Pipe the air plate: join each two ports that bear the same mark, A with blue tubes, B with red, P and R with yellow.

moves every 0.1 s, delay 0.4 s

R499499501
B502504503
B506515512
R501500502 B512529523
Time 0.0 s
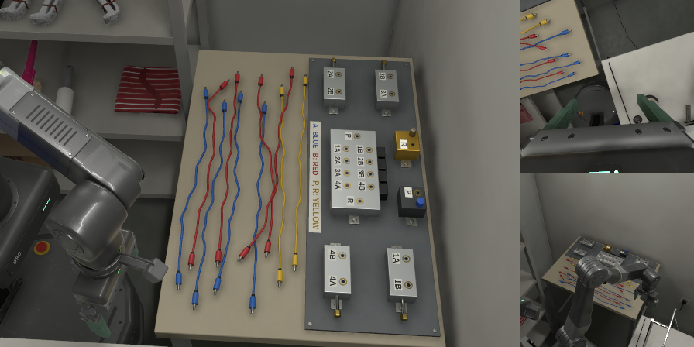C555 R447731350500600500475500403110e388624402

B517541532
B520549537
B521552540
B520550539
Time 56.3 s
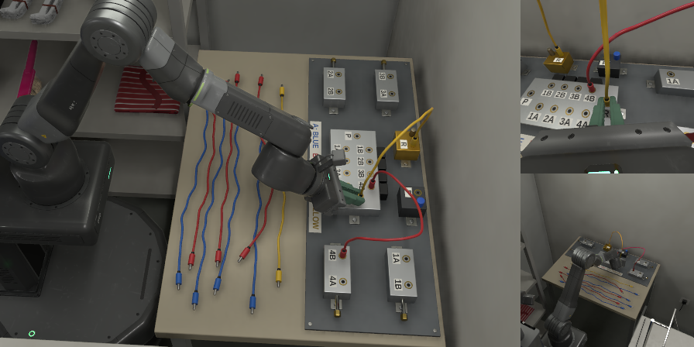C555 R554776426576564512517499401009e445675443

hold
R498502500
hold
hold
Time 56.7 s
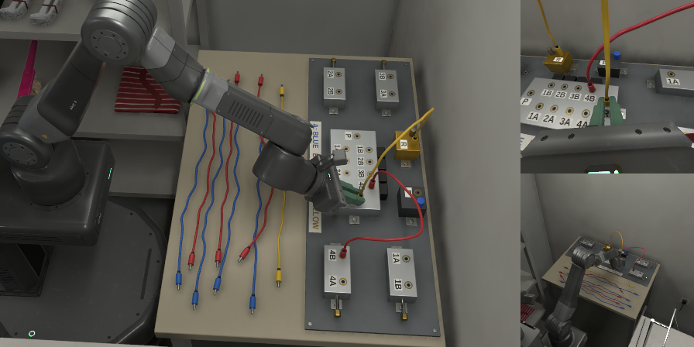C555 R554776426575565512517499401009e445674443

R499499501
R499498501
R495492500
R490485499500500502500
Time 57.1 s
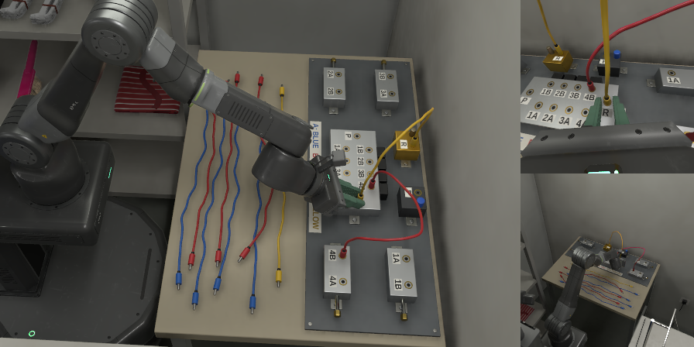C555 R554777426575565512517499401020e445675443

R482477497499498507500
R475473497498495512500
R472477496497493515500
R473485495496492516500
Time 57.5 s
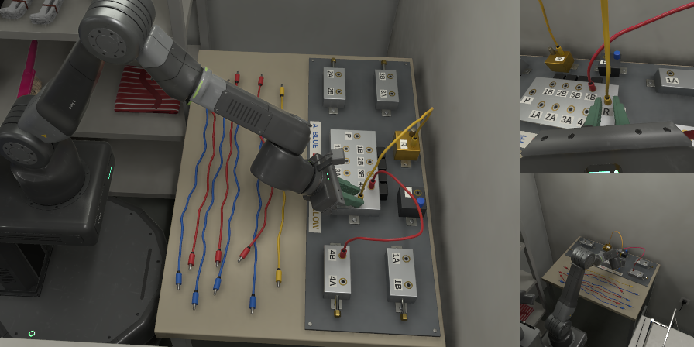C555 R552775426575565512517499401020e444674443

R476491495495491515500
R478494495495489515500
R481496494495488514500
R484499492494488513500
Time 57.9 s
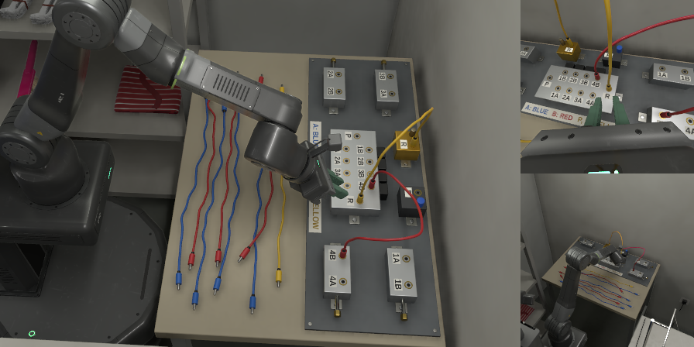C555 R542765424560578515525500403020e435668445

R486501491494489513500
R487501491494489513500
R488501491493488512500
R489502491492487512500
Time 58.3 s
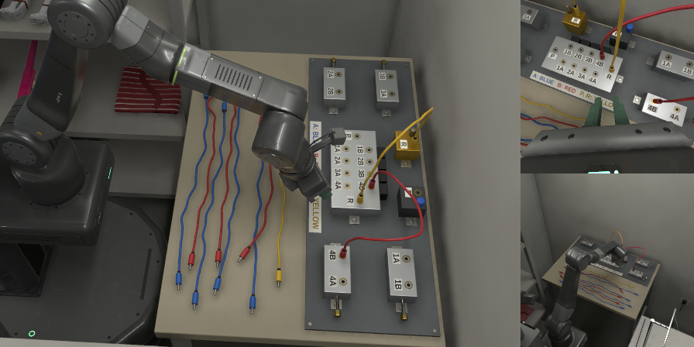C555 R533763422539591517541499409020e433667445

R490503491492487511500
R491502491491488510500
R491502491491488510500
R491503491490487510500
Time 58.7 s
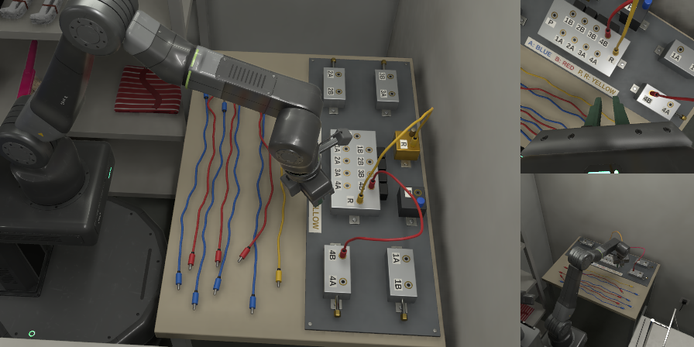C555 R528763417518598512557500418020e437669444

R492504490490487509500
R492503490489488509500
R492503490489488508500
R492503491489488508500
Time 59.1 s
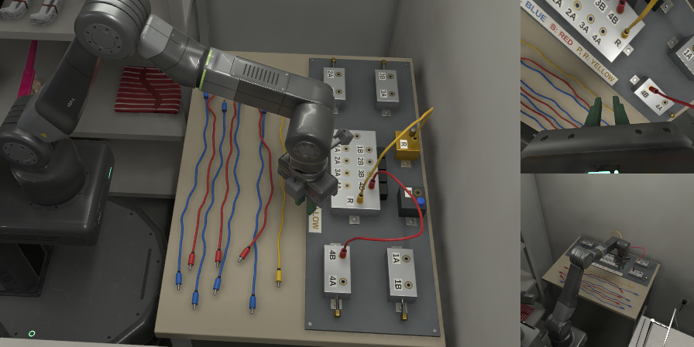C555 R524765413501600501572500430020e442673444

R492503490488488507500
R492504490488487506500
R492504490488487506500
R492504490487488505500
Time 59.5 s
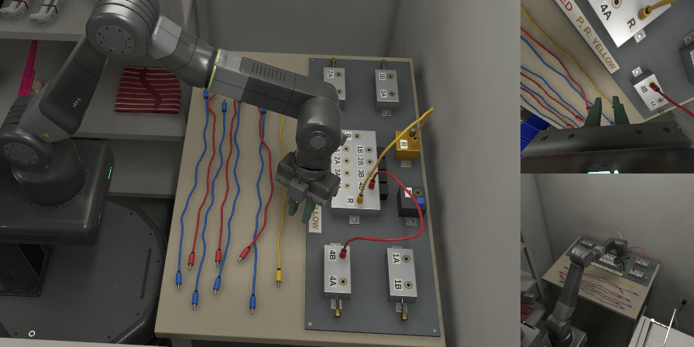C555 R521766408489598483584500445020e446675446

R492504491487488505500
R493504491487487504500
R493506490486487503500
R492507490486488503500
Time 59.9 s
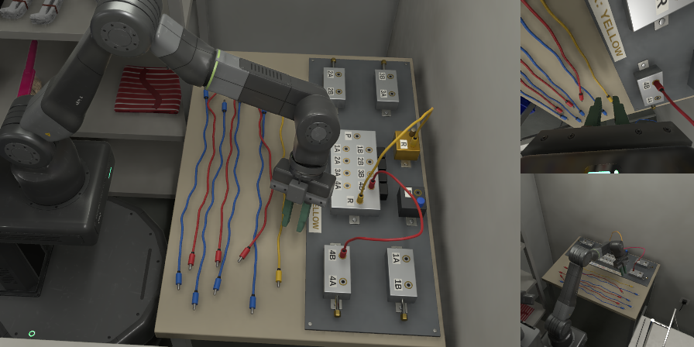C555 R518768404485592463593500463020e447675449

R492509490487488502500
R493511491488488501500
R494514494492492500500
R497515497496497500500
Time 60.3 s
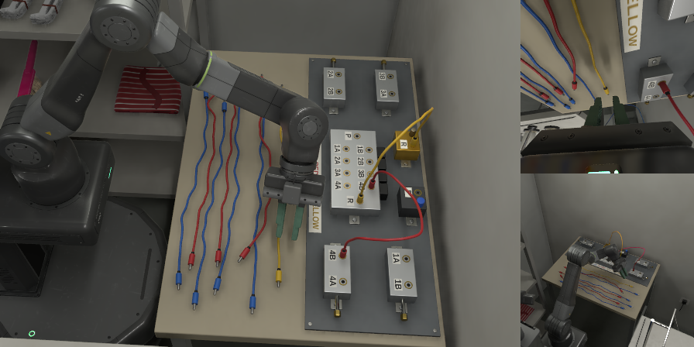C555 R514771399489581442598500482020e446675451

R499509499
R499502500
hold
hold
